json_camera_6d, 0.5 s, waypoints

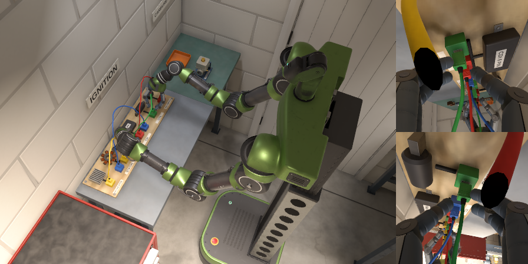R -231 -134 1922, -25 85 46, 97 20 15, 23, tips 0 -20 146, 12 19 146, -12 20 147. L -315 27 1810, 15 9 98, -73 -66 17, 23, tips 0 21 145, 12 -20 146, -12 -20 147. Base. Camera 1631, 6 -55 -84
{"right": {"position": [-0.231, -0.134, 1.922], "rotation": [-0.037, -0.481, 0.876, 0.968, 0.199, 0.150], "gripper": 0.023, "thumb": [0.000, -0.020, 0.146], "index": [0.012, 0.019, 0.146], "middle": [-0.012, 0.020, 0.147]}, "left": {"position": [-0.315, 0.027, 1.810], "rotation": [-0.664, 0.747, 0.030, -0.733, -0.659, 0.170], "gripper": 0.023, "thumb": [0.000, 0.021, 0.145], "index": [0.012, -0.020, 0.146], "middle": [-0.012, -0.020, 0.147]}, "base": [0.000, 0.000, 0.000]}

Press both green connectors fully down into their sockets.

{"right": {"position": [-0.231, -0.133, 1.924], "rotation": [-0.036, -0.481, 0.876, 0.969, 0.199, 0.150], "gripper": 0.005, "thumb": [0.000, -0.012, 0.146], "index": [0.012, 0.013, 0.147], "middle": [-0.012, 0.010, 0.147]}, "left": {"position": [-0.314, 0.028, 1.813], "rotation": [-0.662, 0.749, 0.021, -0.737, -0.656, 0.164], "gripper": 0.007, "thumb": [0.000, 0.013, 0.145], "index": [0.012, -0.010, 0.147], "middle": [-0.012, -0.010, 0.147]}, "base": [0.000, 0.000, 0.000]}
